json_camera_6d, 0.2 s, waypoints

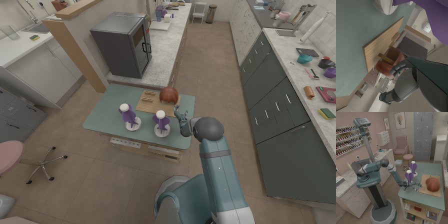R 119 -25 921, 48 -57 67, -87 -42 27, 62, tips 15 8 124, 21 86 125, 4 85 125. Base. Head 63 57. Camera 891, 0 -54 -84
{"arm": {"position": [0.119, -0.025, 0.921], "rotation": [-0.124, 0.712, 0.691, -0.868, -0.416, 0.272], "gripper": 0.062, "thumb": [0.015, 0.008, 0.124], "index": [0.021, 0.086, 0.125], "middle": [0.004, 0.085, 0.125]}, "base": [0.000, 0.000, 0.000], "head": [1.098, 1.001]}

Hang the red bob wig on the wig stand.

{"arm": {"position": [0.096, -0.021, 0.949], "rotation": [-0.118, 0.715, 0.689, -0.880, -0.396, 0.260], "gripper": 0.062, "thumb": [0.015, 0.008, 0.124], "index": [0.021, 0.085, 0.125], "middle": [0.004, 0.085, 0.125]}, "base": [0.000, 0.000, 0.000], "head": [1.098, 1.001]}
